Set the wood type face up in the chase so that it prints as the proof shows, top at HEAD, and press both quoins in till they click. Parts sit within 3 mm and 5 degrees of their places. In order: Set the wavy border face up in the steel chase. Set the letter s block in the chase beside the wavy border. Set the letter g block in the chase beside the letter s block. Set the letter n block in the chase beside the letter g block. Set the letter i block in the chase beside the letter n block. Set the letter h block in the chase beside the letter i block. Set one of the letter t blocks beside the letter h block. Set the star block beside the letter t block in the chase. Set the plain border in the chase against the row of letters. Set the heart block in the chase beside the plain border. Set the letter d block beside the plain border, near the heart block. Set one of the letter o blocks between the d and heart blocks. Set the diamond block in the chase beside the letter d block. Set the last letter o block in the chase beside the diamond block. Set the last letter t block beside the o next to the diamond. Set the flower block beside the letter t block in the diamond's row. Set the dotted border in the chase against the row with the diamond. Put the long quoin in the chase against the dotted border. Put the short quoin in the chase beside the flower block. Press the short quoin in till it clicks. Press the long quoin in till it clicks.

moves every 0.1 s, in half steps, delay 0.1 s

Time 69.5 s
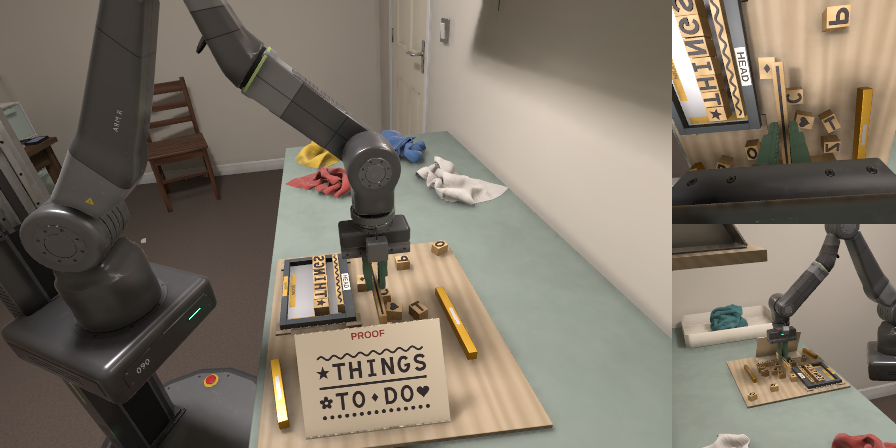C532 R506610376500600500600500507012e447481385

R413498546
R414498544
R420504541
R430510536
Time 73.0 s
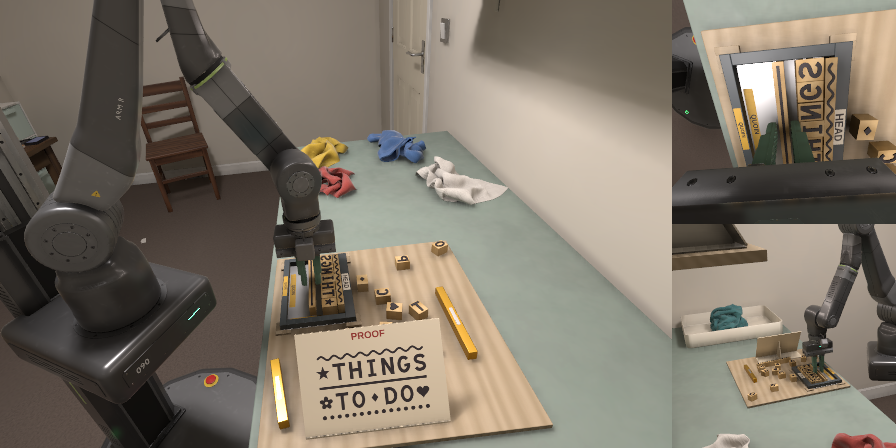C532 R477621393499600500600501507017e440478397

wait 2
R498482498
R504466496
R530466480500506498500
R560476463500512500519
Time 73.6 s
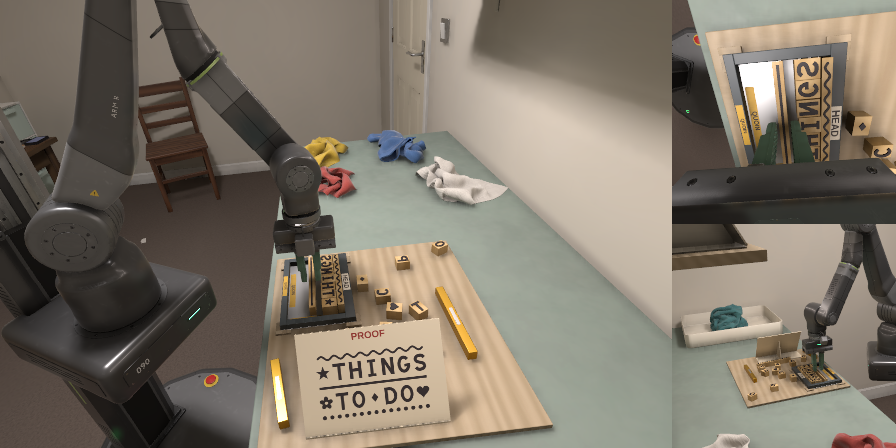C532 R477619392499600500600501507017e436476395

R579488453500516500500
R587496450500518500500
R587498448500518500500
R587498448500518498500
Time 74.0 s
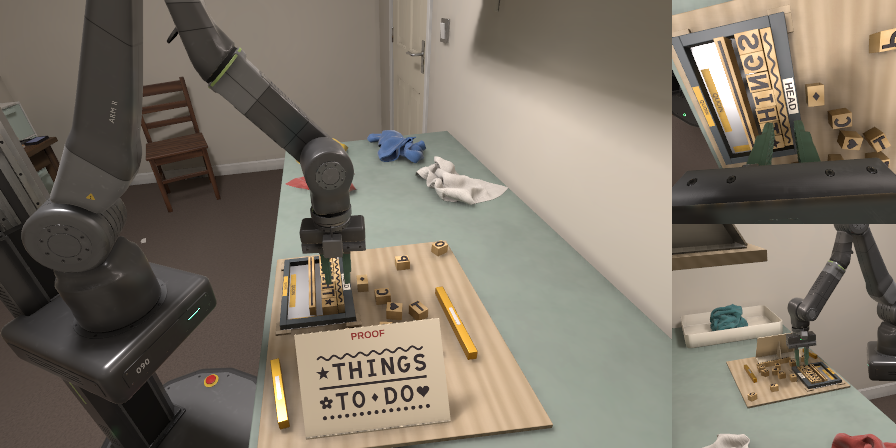C532 R494614383499600500600501496035e443479389

R581502450500518498500
R572506458500516498500
R551510470500510498500
R526512483498504500500
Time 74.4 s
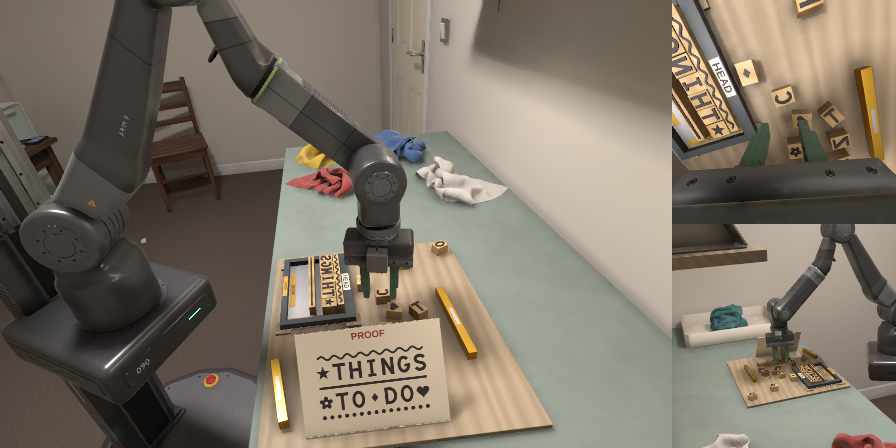C532 R512615372500600501598500483036e453486384

R509506493
R502500498500500498500
hold
hold
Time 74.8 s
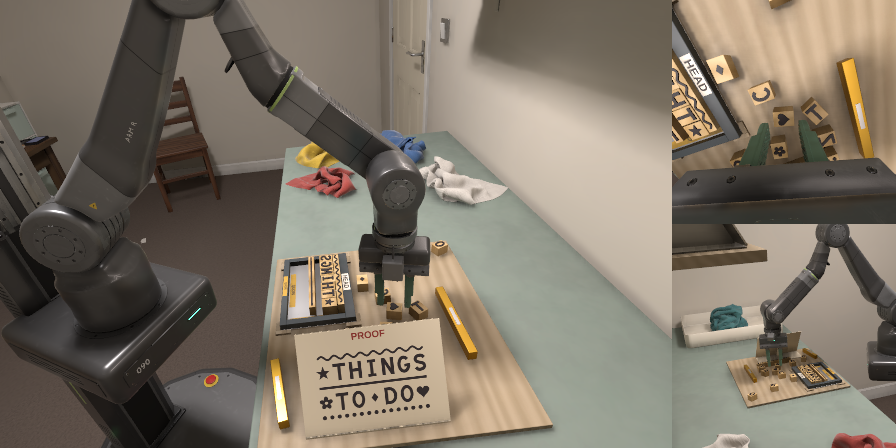C532 R516617370500600500598500481036e456488383

R498502498
R498506498
R496510500
R496512500
